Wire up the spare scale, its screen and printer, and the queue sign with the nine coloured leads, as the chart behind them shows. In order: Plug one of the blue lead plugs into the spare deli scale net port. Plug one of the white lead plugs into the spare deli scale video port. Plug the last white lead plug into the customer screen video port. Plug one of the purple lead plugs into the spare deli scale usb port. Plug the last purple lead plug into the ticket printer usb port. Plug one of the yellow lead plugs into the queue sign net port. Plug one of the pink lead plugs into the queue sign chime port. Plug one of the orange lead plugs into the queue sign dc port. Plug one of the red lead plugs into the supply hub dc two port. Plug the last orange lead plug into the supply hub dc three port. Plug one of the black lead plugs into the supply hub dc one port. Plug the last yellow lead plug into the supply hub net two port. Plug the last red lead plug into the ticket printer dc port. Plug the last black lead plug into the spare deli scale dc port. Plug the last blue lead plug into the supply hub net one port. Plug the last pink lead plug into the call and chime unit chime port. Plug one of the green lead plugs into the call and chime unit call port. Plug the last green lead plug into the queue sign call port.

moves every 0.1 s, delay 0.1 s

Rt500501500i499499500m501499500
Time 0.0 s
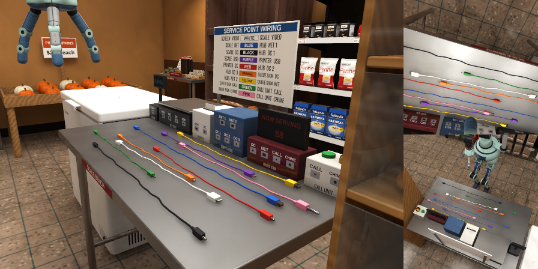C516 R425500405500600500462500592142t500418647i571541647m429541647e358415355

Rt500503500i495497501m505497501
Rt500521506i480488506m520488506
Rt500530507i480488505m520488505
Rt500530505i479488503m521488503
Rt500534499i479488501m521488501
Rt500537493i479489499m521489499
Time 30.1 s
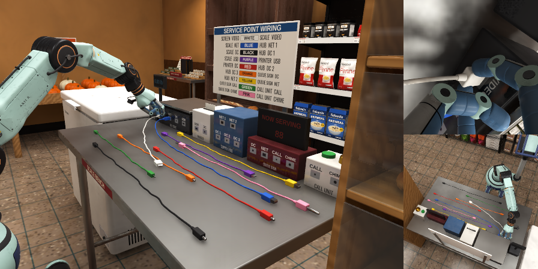C516 R447571590550579536564438546024t500528603i515502643m484502642e383502490

hold
hold
Ri508505498m492505498
hold
Ri508504498m492505498
Rt500500498i511507500m489507500
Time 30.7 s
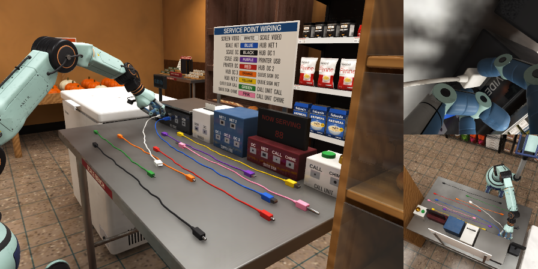C516 R447571590550579536564438546033t500528603i522506641m478507640e383502490

Ri505506504m496506504
Ri499504504m502503504
hold
Ri497501503m503501503
Rt500500501i498501502
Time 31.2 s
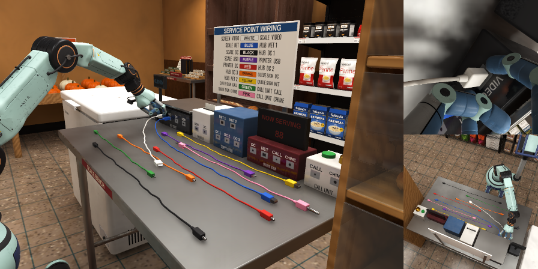C516 R447571590550579536564438546039t500528601i524512645m476512644e383502490

Rt500500502m501501502
hold
Rm502501500
R499499498500501500500m502501500
R491493490500502500500
R483488481500504500500
R481488471500510500500m499500500
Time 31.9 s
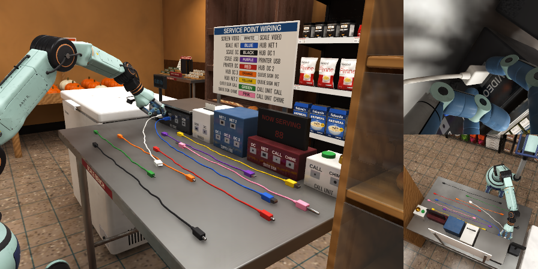C516 R446570588551579535564438545038t500528603i523513646m478514647e382500488

R485492463499515500500
R491493459499517501500
R498492459499518501500
R504492459499518501500
R508492459499518501500
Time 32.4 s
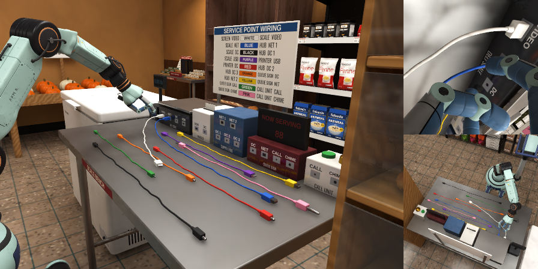C516 R440564566558579520575438524038t500528603i523513646m477514647e376488475

R510492459499519501500
R509492458499519500500
R509494459499518500500
R510497458499518501500
R510499457499518501500
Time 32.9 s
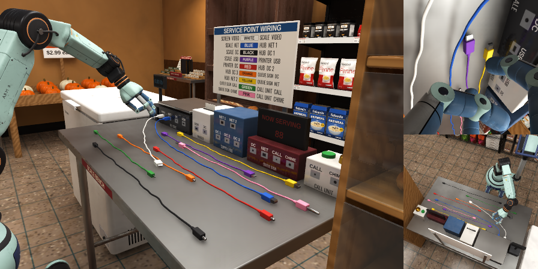C516 R444560545561579501579439501038t500528603i523513646m477514647e375484468

R510500458499518501500
R510500458499519500500
R510500458499518500500
R510500459500518501500
R510499458500518501500
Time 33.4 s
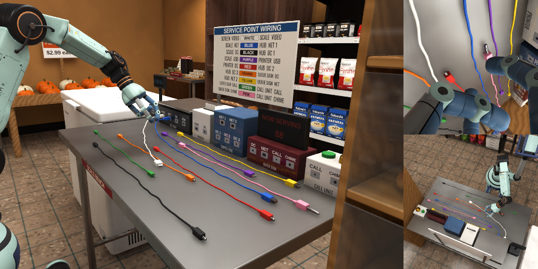C516 R450560521557580481575440474038t500528603i523513646m477514647e375482461

R510500458499518500500
R510500458499518500500
R510503458500518500500
R510505458500518500500
R510507459500518501500
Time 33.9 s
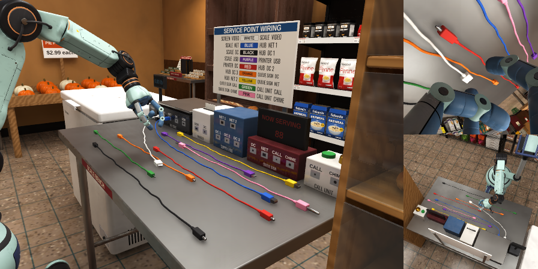C516 R455561497547580463563440450038t500528603i523513646m477514647e376480456

R510508459500518501500
R510509459499518500500
R509511462499517500500
R506518475500515500500
R503522489500512500500
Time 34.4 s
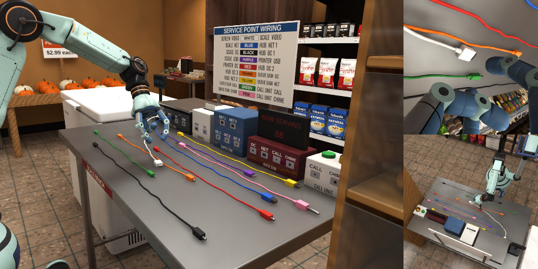C516 R460566474531581450543441432038t500528603i523513646m477514647e379481455

R501515498500507500500
hold
hold
hold
R502509499
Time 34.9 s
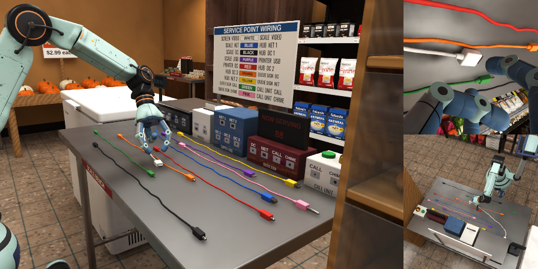C516 R461572471525581447534441427038t500528603i523513646m477514647e383483457

R505518497
R504520498
R502517499
R500509500
R500502500
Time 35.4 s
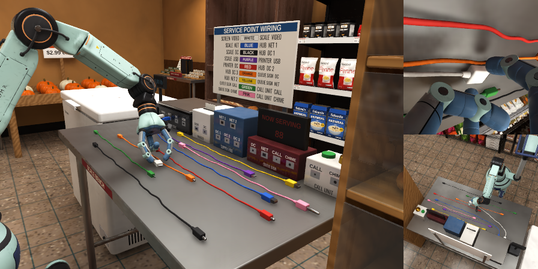C516 R462580471525581447535441427038t500528603i523513646m477514647e386486459

R500500500
hold
Ri491495500m508495500
Ri485492495m514491496
Ri483490491m517490491
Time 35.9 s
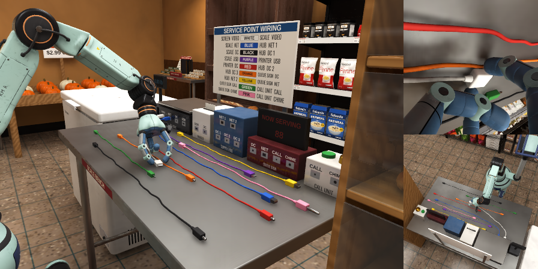C516 R462580471525581447535441427032t500528603i519511647m481511647e387486459

Ri483490490m517490490
Ri482493490m518493490
Ri480497490m520496490
Rm521498490
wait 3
R498488505500499500500
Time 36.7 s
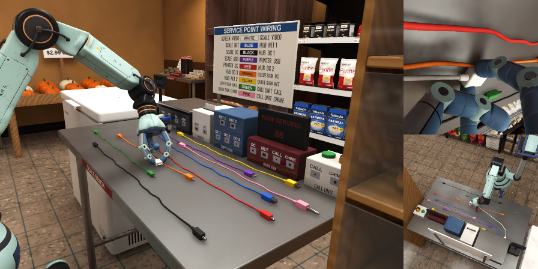C516 R462580471525581447535441427025t500528603i515504644m484505644e387486459

R496475511500497500500
R494470520500492500500
R491470530499486500500
R488475539500483500500
R484484544500482500500
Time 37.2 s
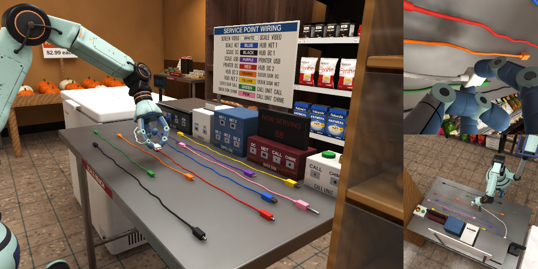C516 R460568479532581450543441432025t500528603i515504644m484505644e381483458

R483489546500482500500
R482491547500482500500
R482492547500482501500
R482494547500482501500
R481497547501482500500
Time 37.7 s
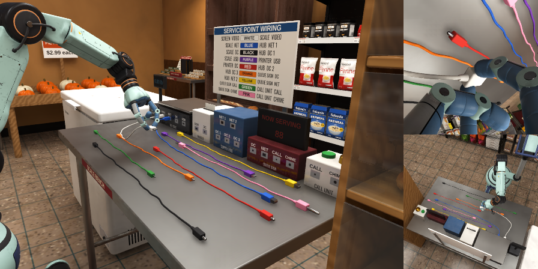C516 R451561505547581464564441451024t500528603i515504644m484505644e376482460

R481499547501482500500
R482500548501482500500
R482501548500482500500
R482501548500481500500
R482500547501482500500
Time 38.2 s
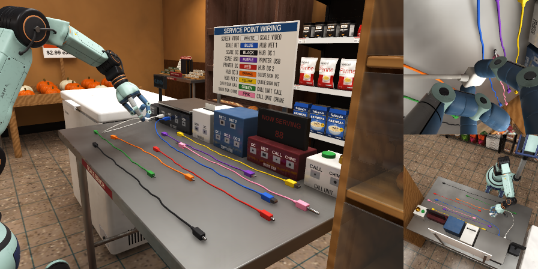C516 R440560532556581481577441475025t500528603i515504644m484505644e375484467

R482500547501482501500
R482501548501482501500
R482502548501481500500
R482503548501481500500
R483505547500482500500
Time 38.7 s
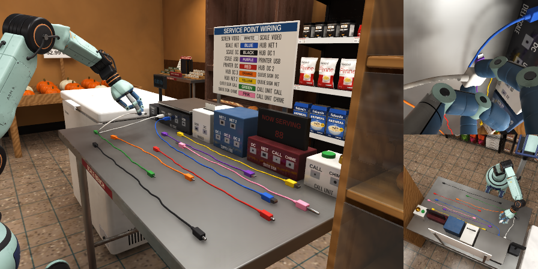C516 R430561559559581501581441503024t500528603i515504644m484505644e373488476

R483507546501482500500
R483509547501481500500
R485509547501481500500
R500510541501482500500
R515510535501483500500
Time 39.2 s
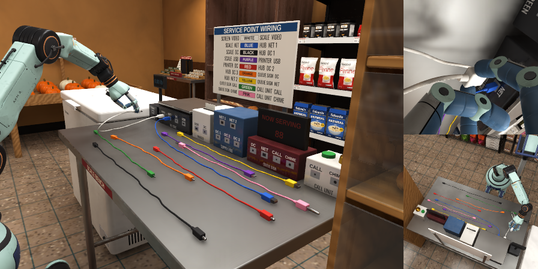C516 R421564585555581521575442530025t500528603i515504644m484505644e372496488

R524509526501485500500
R524508518501488500500
R516504508501494500500
R507501502501498500500
hold
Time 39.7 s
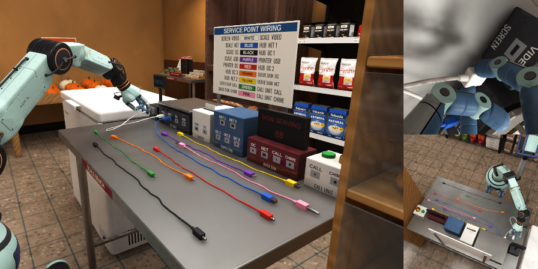C516 R429569598548581533566442547025t500528603i515504644m484505644e377504495

R500500500
R499501501
R497502509501500499500
R495504518501501499500
R494506522501501499500
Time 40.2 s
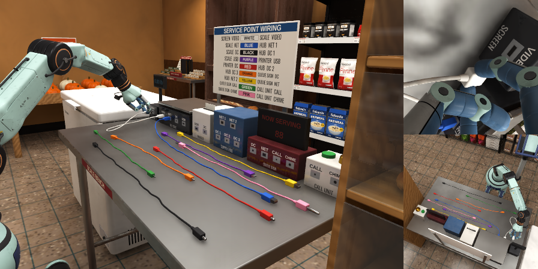C516 R429569600548580535565441547025t500528603i515504644m484505644e377505496

R494505521501501499500
R498503515501501499500
R501502509501500499500
R504500506
R505500504
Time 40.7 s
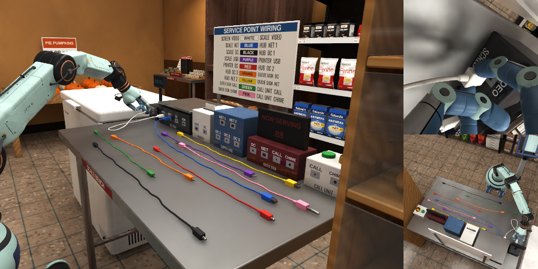C516 R427571609550579535565439545025t500528603i515504644m484505644e376514504

R506500504
R506500504
R506500504
R506501504
R505501503
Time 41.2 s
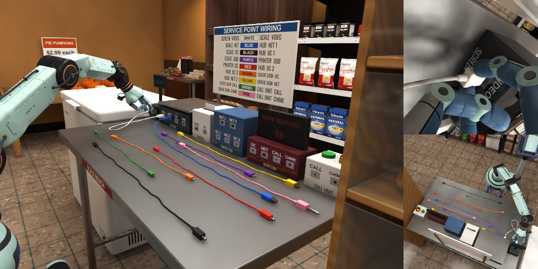C516 R430571612550579535565439545024t500528603i515503643m484504644e377517506

hold
R503501502
hold
hold
R505502503
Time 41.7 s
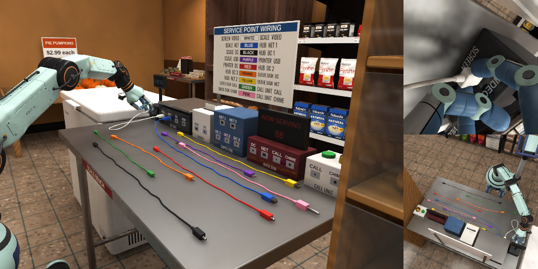C516 R431570612550579535565439545024t500528603i515500642m484502643e377518507

R508502505500499500500
R509503506
R509503506500499500500
R508503505
hold
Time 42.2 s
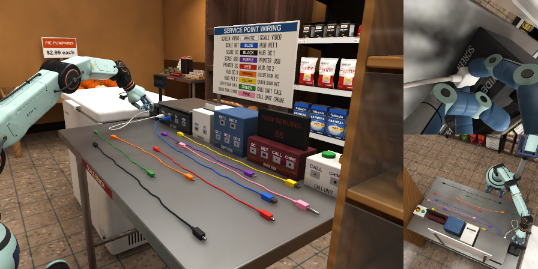C516 R432570613549579536565439546024t500528603i514497640m484497641e378521508

hold
hold
hold
R502502501
R500502499
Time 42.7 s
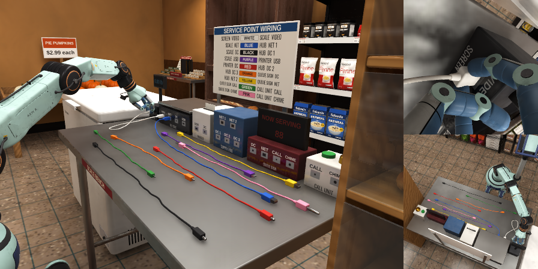C516 R433570614549579536565439546024t500528603i515497641m484498641e378522508

R499502498
R498502498
hold
R500501500
hold
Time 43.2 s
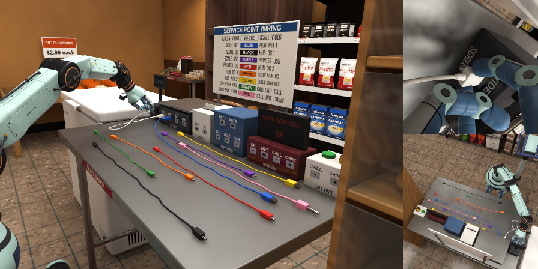C516 R432571613549579536565439546024t500528603i515502643m484502643e377519507

hold
Ri500503498m500503498
Ri508505499m492505499
Ri508505498m492505498
Ri508504498m492505498
Ri506505502m495505502
Rt500500498i501505504m500504504
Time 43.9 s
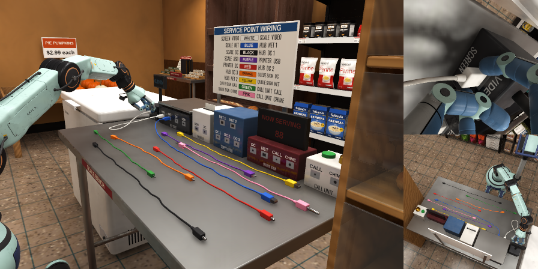C516 R432571613549579536565439546035t500528603i523506640m477507641e377519507

Ri496503504m504502504
Ri496502504m504502503
hold
Rt500500501m502502502
Rm502503501
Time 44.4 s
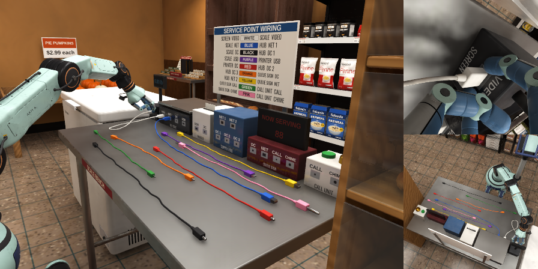C516 R432571613549579536565439546036t500528601i522511646m478511646e377519507

Rt500500501i499502500m502504501
R499500499t500500501i499501500m502505501
R492494491500498500500m501506501
R486488481500495500500m500505500
R487487473500489500500m499499499
R492491468500484501500m498497499
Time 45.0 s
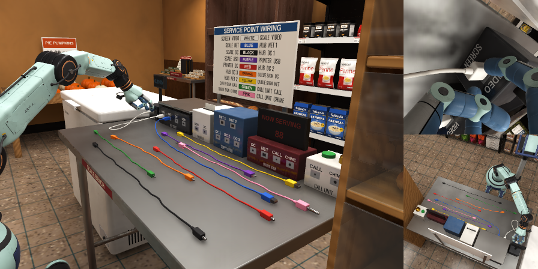C516 R429568609548579538563439548036t500528602i521513647m480516647e377511502

R499494466499483501500m499497500
R504494467499482500500m499498500
R511494469499482501500
R517494469499482501500
R520494471499482501500
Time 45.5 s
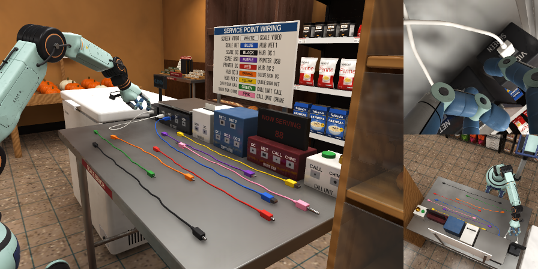C516 R428565591534579550544439566036t500528603i521513647m478513647e379493481

R522494471499482500500
R522494471500482500500
R521495472500482500500
R521496472499482500500
R520498472499481500500
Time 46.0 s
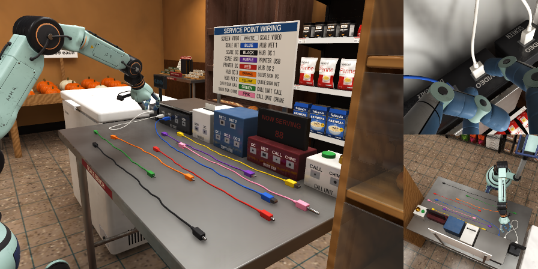C516 R439562576514580558519440577036t500528603i521513647m478512647e383489470

R520500472500481500500
R520502473500482500500
R521505472499482500500
R521506472499482500500
R521506472499481500500
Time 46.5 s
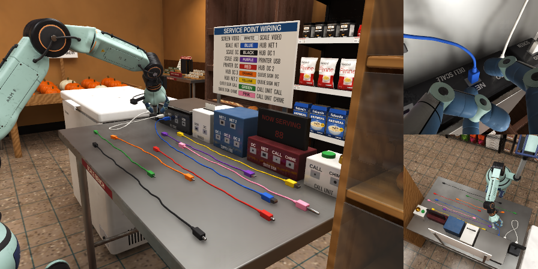C516 R451562559492580559489440580036t500528602i521512647m478512647e393492467

R520506473500481500500
R519508474500482500500
R518510476499483500500
R512516484499483500500
R506521493500485500500
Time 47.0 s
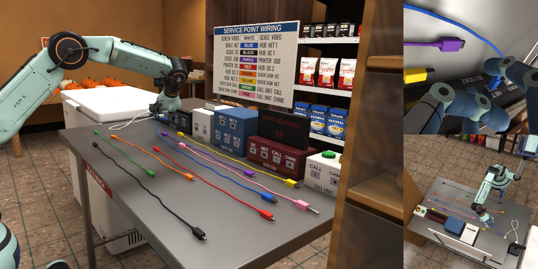C516 R460566545474581553464441572036t500528602i521512647m478512647e404500467

R502514498500491500500
R501505499
hold
hold
R498509502500499500500
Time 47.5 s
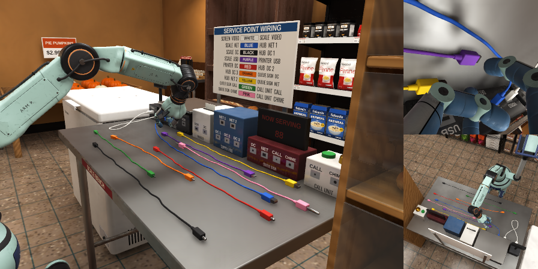C516 R461572543466581548454441566036t500528603i521512647m478512647e409506469

R496518503500498500500
R497520503500498500500
R499518501
R500511500
hold
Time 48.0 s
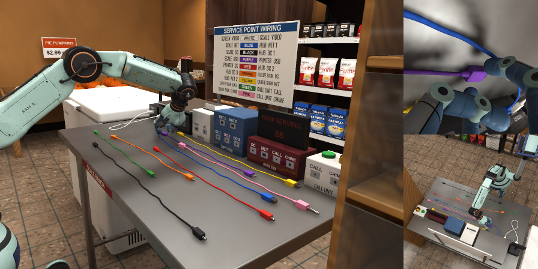C516 R460580544465581547452441565036t500528602i521512647m478512647e410509470

hold
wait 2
Ri494496500m507496500
Ri486491495m514492495
Ri483490491m517490491
Ri483490490m517490490
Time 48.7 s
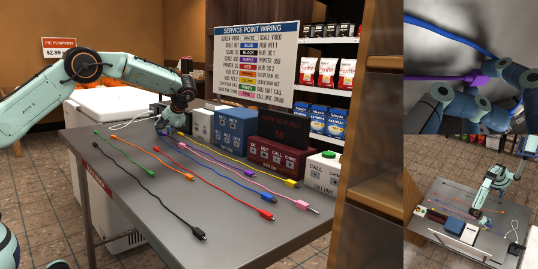C516 R460580544465581547452441565027t500528602i516509646m484509646e411509470

Ri482493489m518493489
Ri480496489m520496489
Ri480498489m520498489
hold
Rt500500499
Rt500500498
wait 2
R502490498500502500500
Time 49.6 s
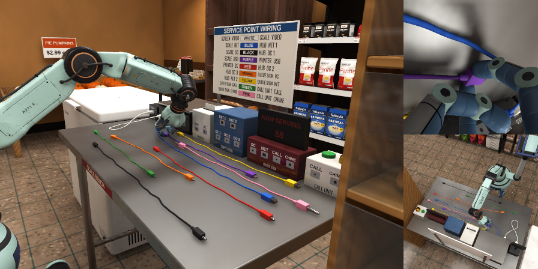C516 R460580544465581548452441565022t500528601i514503643m486503643e411509470

R504480496500504500500
R504481496500510499500
R504490498500515500500
R503493498500518500500
R504494498500519500500
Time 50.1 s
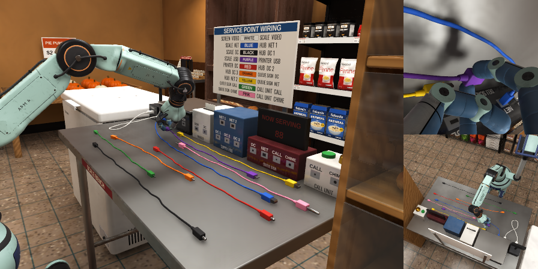C516 R463573543474581553465441573022t500528601i514503643m486503643e405501466

R503494498500518500500
R502494497500518500500
R501494496500519500500
R501494495499519500500
R501494495499518500500
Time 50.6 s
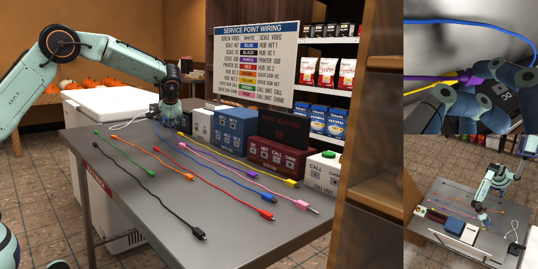C516 R464571541492581559489441580022t500528601i514503643m486503643e398494463

R501494496500518499500
R501494496500519499500
R501495496500518500500
R501496498500518500500
R502497499500519500500
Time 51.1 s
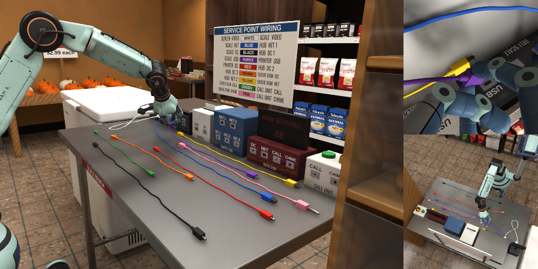C516 R466568539513581558517441579022t500528601i514503643m486503643e389487459

R502498500500518500500
R503498501500518500500
R503499502500518500500
R504500503500518500500
R504501504500518500500
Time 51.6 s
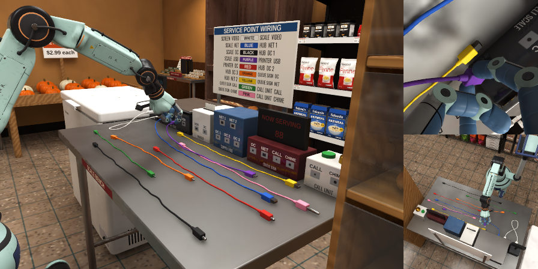C516 R468566539532581550544441568022t500528601i514503643m486503643e384484458

R505502505500518500500
R505502506500519500500
R504502506500517500500
R503501503500511500500
hold
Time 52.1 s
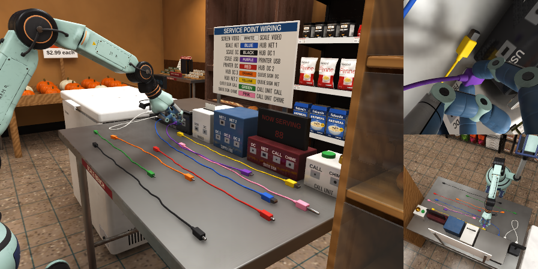C516 R471567541547581536564441549022t500528601i514503643m486503643e384485462

hold
hold
R496504509500501499500
R494509518
R494510521501501498500
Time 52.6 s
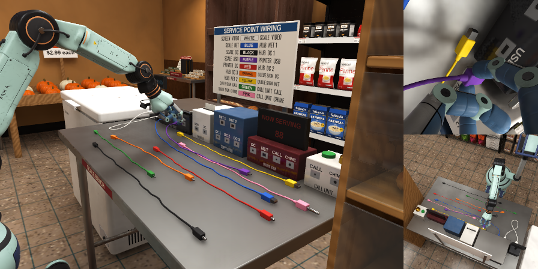C516 R470568544549580534565440547022t500528601i514503643m486503643e385487465

R495509518501501498500
R498505512
R502502507
R504500505
R505501504
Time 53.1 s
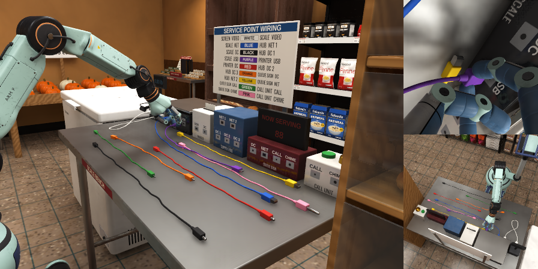C516 R469571551551579534565439545022t500528601i514503643m486503643e386489468

R505501504
R505500504
R506500504
R507500504
hold
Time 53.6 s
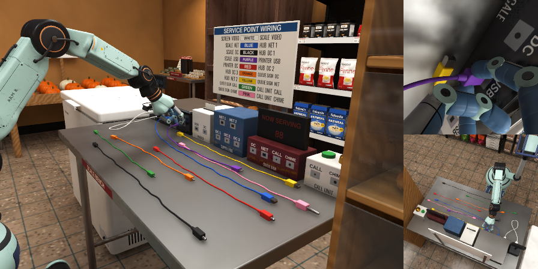C516 R472571553551579534565439545022t500528601i514501642m486501642e388491470

hold
hold
hold
R505501504
R507501506
R509501506
